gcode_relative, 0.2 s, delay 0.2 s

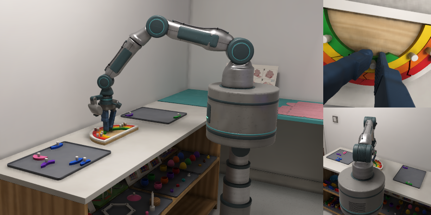R 686 23 798, 0 0 -100, 48 88 0, 10. Base. Camera 195 1769 1332, 11 -97 -23, -99 -12 2

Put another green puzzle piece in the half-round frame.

G91 G1 X-0.4 Y0.0 Z-0.4 A0.0 B0.0 C0.0 S7.9
